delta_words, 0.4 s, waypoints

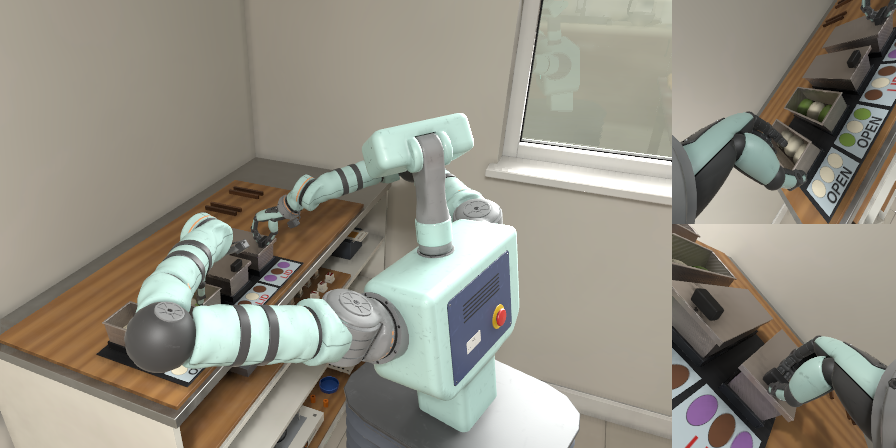R -200 742 1308, -19 98 6, -93 -20 32, 9, tips 13 28 104, 17 49 104, 4 49 104. L -298 665 946, 0 100 0, 76 0 -65, 26, tips 13 -13 105, 12 -65 105, 6 -37 62. Base. Camera 849, 0 47 88, 100 1 0

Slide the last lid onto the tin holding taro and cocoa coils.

R left 3 up 3 away 1 tipaway 0 open 4t500498500i500502500m500502500 L away 1 tipaway 0 close 1t500500500i500501500m500500500 B500500500
